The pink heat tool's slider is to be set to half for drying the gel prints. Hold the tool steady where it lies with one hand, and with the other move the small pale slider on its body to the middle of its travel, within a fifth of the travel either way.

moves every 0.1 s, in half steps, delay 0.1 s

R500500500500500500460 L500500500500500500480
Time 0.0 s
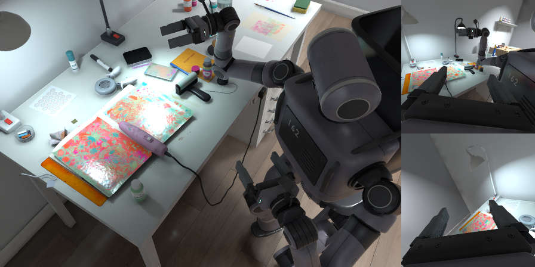C552 R470672474407507464467522592094e521737515 L535692374465507593593513534094e579755312

R500504498502498498500 L494506504500498498500
R500512496504496496500 L486514512498496498500
R498528494510494490500 L470530524496492496500
R496544490514490486500 L454548536494486492500
R494560484518488482500 L440560547492482490500
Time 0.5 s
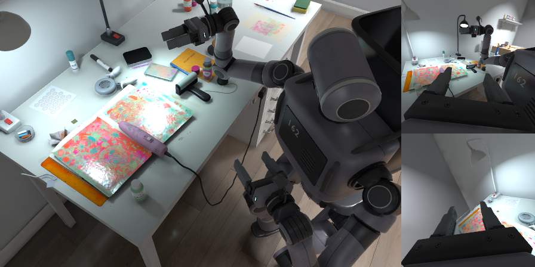C552 R470676473409514462465519592054e522737516 L530696377461510591592511538074e579756313

R494570482522486478500 L435568553492482490500
R494578480524484476500 L431572555492482488500
R492582478522484476500 L431572555492482488500e488518540
R492586476522484476500 L431572555492484490500e486516544
R490588476524484476500 L431572555492484490500e486514546
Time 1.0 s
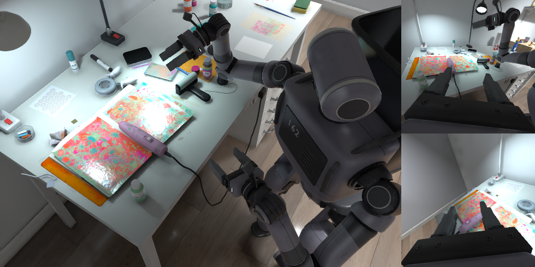C552 R468695468419539455455510589054e525740517 L513714391448520583585505552074e577760320

R490586476524484478500 L431572553492484490500e484512546
R488586476522484478500 L431572555492482490500
R486586476522484476500e498504496 L431574555492482490500
R486584474524484476500 L431572553492482490500
R484580472524484476500 L430572551492482490500
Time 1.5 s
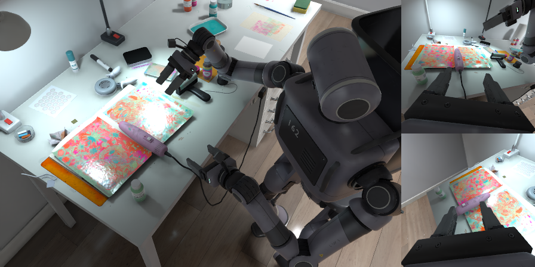C552 R465718461437564456444502583054e527742518 L495732406439531573577502563074e573763333

R482578472522484478500 L430572551492482490500
R482570474520484478500 L432570551492482490500
R482562474520486480500 L434566547492482490500
R482548476518488482500e474484480 L444558541492484490500e472476536
R484538480514490486500e478482484 L454548530494484490500e468466514
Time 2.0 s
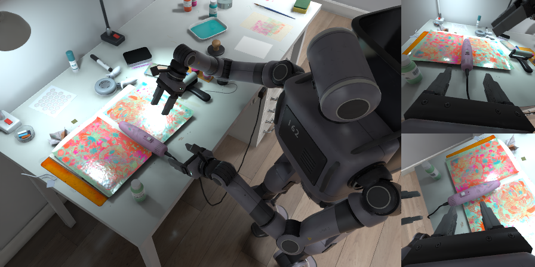C552 R460737454458583463433499574054e522740514 L477750419432541561567500574074e568762348

R488526486510492490500 L464534520496488494500e472470504
R492518490506494494500 L476522512496492496500e480478504
R496508494504498496500 L486512506e488486504
L496504504500498498500e494494502
hold
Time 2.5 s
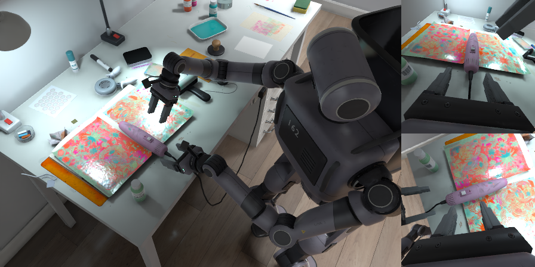C552 R458743452466588467429499571054e518737510 L470757423430547554561500579074e562755350

L500500500
hold
Le494490488
L500498500e482474468
Le476460456
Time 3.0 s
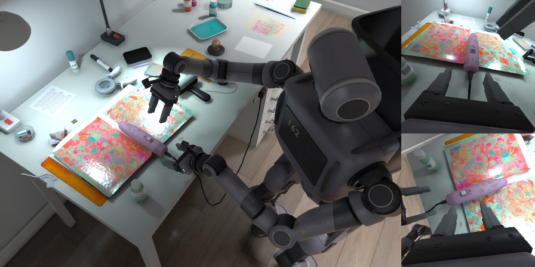C552 R458742452466588467429499571054e518737510 L470757423430547554561500580074e561755349

L498500498e474454456
Le476448460
L500500498500500500500e476446464
R498502500 L500500500e478448472
R494508496 L496506508e484464490
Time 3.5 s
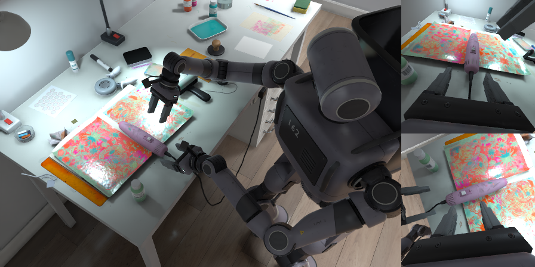C552 R458742452466588467429499571054e518737510 L470757423430547553560500580074e555743339

R488516492 L488514516500500502500e490484512
R480528484 L478524532502500504500e494500536
R476538478500498500500 L468534540504498504500e495508556
R474538476 L464532540504498504500
R476534480 L466526532502500504500
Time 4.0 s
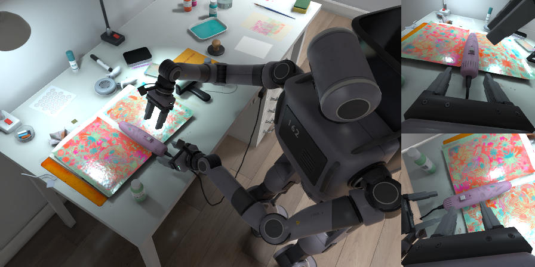C552 R453749448466588467429499570054e517739507 L465763430428544554560500580074e552739344

R484522486 L476516522
R490514492 L484510512500500502500
L492504504
R498502498
L500500502
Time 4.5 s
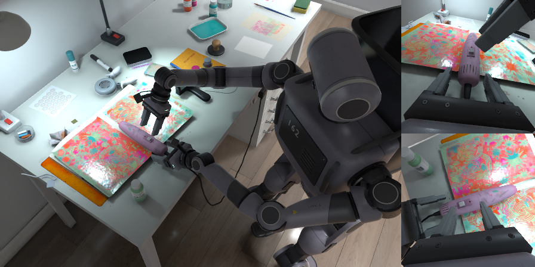C552 R450753446466588467429499570054e516741504 L460766434427542554560500580074e551738354

hold
L500500500500500500460
L500500498500500500460
L500500500500500500460
hold
hold
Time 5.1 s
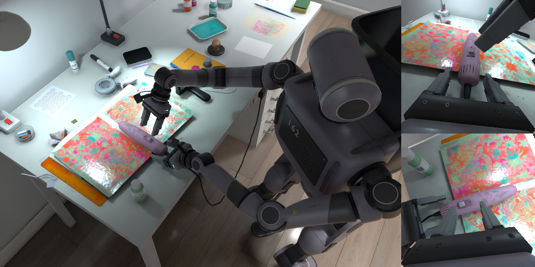C552 R450753445466588467429499570054e516741504 L460766435427542554560500580074e551738354

L500500500500500500460
L500500500500500500490
L500500500500500500490
L500500500500500500490
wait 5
R494506494
R488512486
R482518480
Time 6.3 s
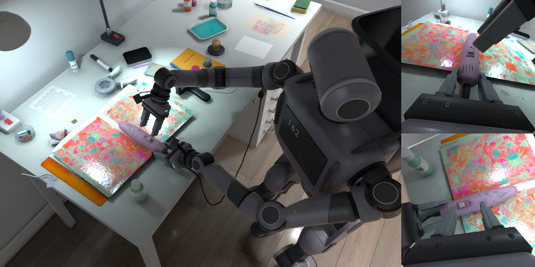C552 R449754445466588467429499570054e516741504 L460766435427542554560500580047e551738354

R482522480500502500500
R486518484
R490510490
hold
R498502500
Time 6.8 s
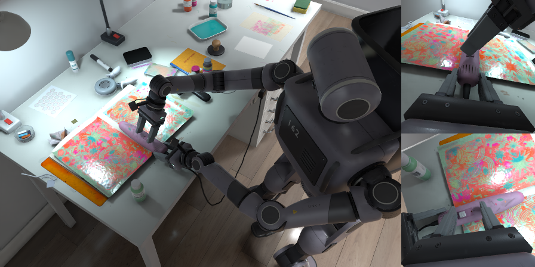C552 R445758441466588467429499571054e514742499 L460766435427542554560500580047e551738354

hold
hold
R496500502
R492500504
R492500504
R492500506
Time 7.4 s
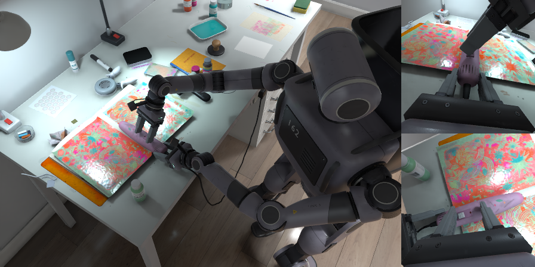C552 R444758441466588467429499571054e514742499 L460766435427542554560500580047e551738354

R490500508
R490500508
L502500498
hold
R492500506502504502500
hold
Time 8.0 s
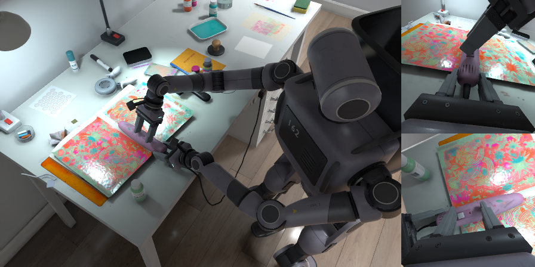C552 R444758441467588466429500570055e514742499 L459766435427542554560500580047e551738354

hold
R490502508
R488502512
R486502514
R484502514
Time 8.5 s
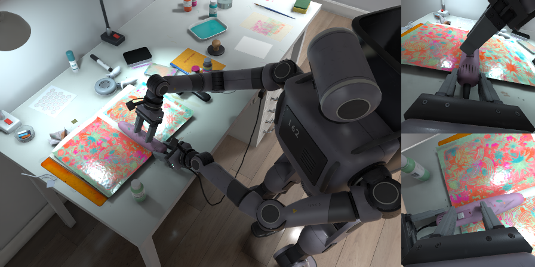C552 R444758442467588466429500570055e513742499 L459766435427542554560500580047e551738355

R484502514
hold
hold
R484502514
R482502516 L508502494
R480502518
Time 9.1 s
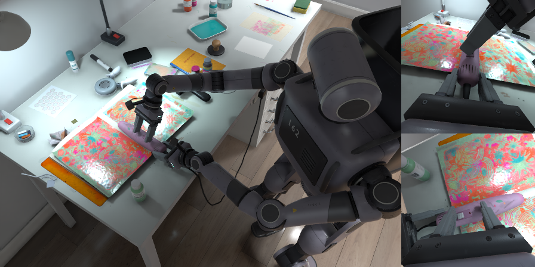C552 R443758442468588465428501570056e513741499 L459766435427542554560500580047e551737355

R478504520 L510504494
hold
hold
hold
R478502520 L510504492
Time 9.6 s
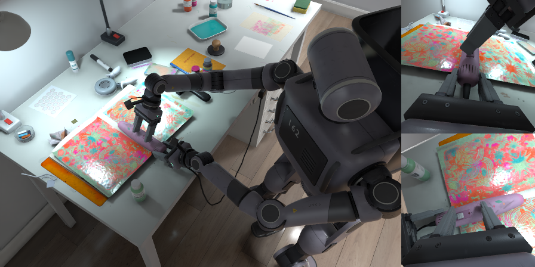C552 R443758442469588465428502569057e513741498 L459766435427541554560500580047e551738355

R476502522 L512504492
R476504522
R476504522
L512504490
hold
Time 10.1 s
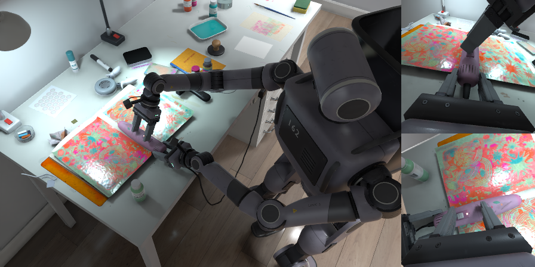C552 R442758443469588465428502569057e513741498 L459766435427541554560500580047e551738355

hold
hold
R490504512 L510504492
R498504506 L510506494
R504504500 L508504494
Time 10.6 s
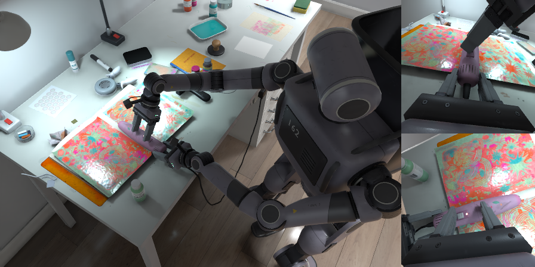C552 R442758443468588465428502570055e513741498 L459766435427541554560500580047e551738355

R508500496 L504504496
R510494496 L502502498500500498500
R512488500
R514478510 L500500500
R518472518
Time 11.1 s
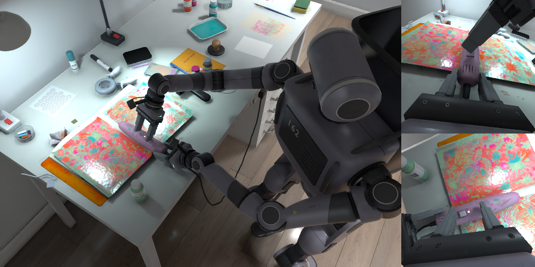C552 R444757442466588468430499571054e514741500 L460766435427542554560500580047e551738354

R514478514
hold
hold
hold
hold
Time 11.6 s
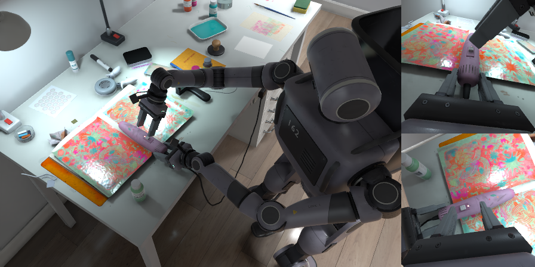C552 R447753445465588468430499571054e514740502 L460766435427542554560500580047e551738354

R504494504500500500540 L500500500500500500540
R508488508 L500500500500500500540
R512482514 L500500500500500500540
R516478516 L500500500500500500540
R522472520 L500500500500500500538
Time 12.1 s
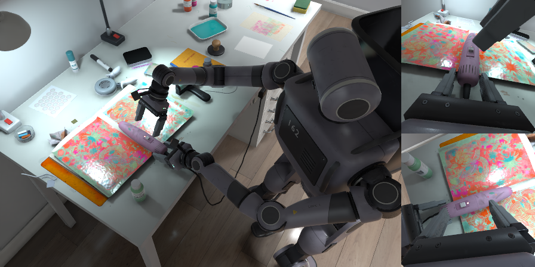C552 R448750447465588468430499571094e515739504 L460766435427542554560500580071e551738354

R526466524e506494516 L502498500
R528460528e508490520 L508494494
R528460528e508476530 L518486488
R528460526e510468538 L530466478
R526464524e510472532 L538448472
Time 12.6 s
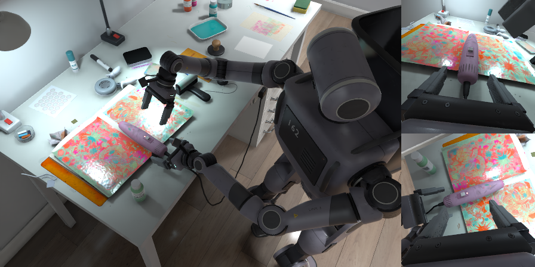C552 R455741453465588468430499571094e517736510 L462764433427542554560500580094e551739351

R524468522e512474530 L538432470
R518472520e512470530 L534426474
R514478516e510476524 L526430480
R512484512 L520444486
R510488508 L512462492
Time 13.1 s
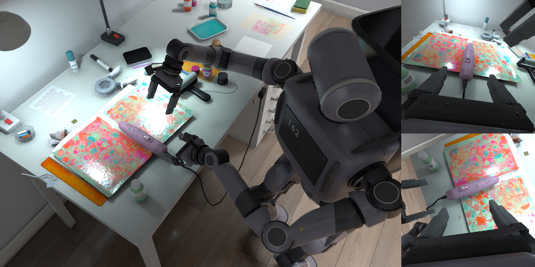C552 R461734458466588468430499571094e519728517 L471747426427542554560500580094e552736338

R506490506 L506476496
L502490498
hold
R500500500 L500500500
hold
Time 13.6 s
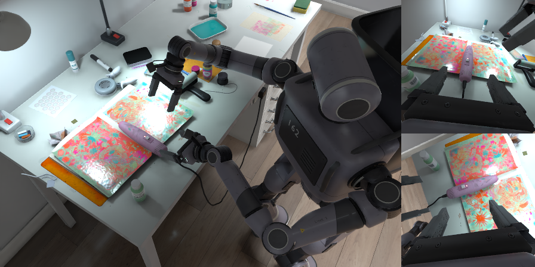C552 R462732459466588468430499571094e520727518 L473742425427542554560500580094e551734336

hold
hold
hold
hold
hold
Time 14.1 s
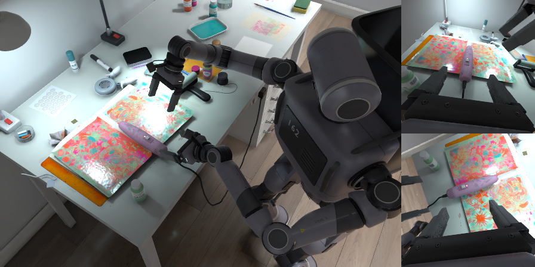C552 R462732459466588468430499571094e520727518 L473742425427542554560500580094e551734336

hold
hold
hold
hold
hold
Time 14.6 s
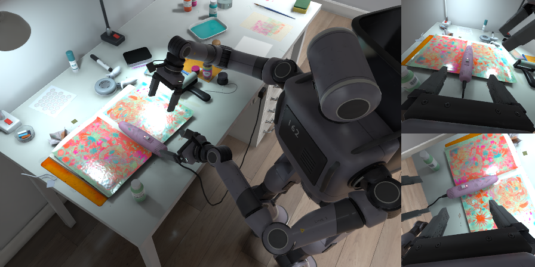C552 R462732459466588468430499571094e520727518 L473742425427542554560500580094e551734336

hold
hold
hold
hold
hold
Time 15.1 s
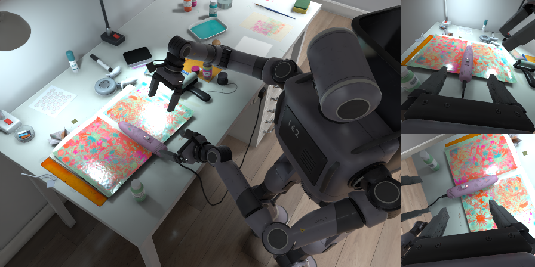C552 R462732459466588468430499571094e520727518 L473742425427542554560500580094e551734336

done
